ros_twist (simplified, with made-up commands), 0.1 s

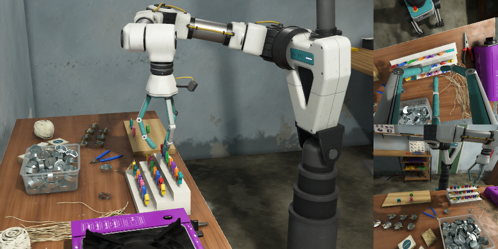R 520 -6 173, 1 -3 -100, 79 62 -1, 29, tips 0 -22 199, 18 11 199, -18 10 199. Base. Camera 894 1190 647, -33 -89 -31, -94 35 0

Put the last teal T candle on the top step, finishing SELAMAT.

twist: {linear: {x: 0.015, y: -0.047, z: 0.001}, angular: {x: 0.01, y: -0.01, z: 0.12}}
gripper: {position: 0.029}
thumb: {thumb_x: 0.000, thumb_y: 0.000, thumb_z: 0.000}
index: {index_x: 0.000, index_y: 0.000, index_z: 0.000}
middle: {middle_x: 0.000, middle_y: 0.000, middle_z: 0.000}
cmd_vel: {linear: {x: 0.000, y: 0.000}, angular: {z: 0.00}}
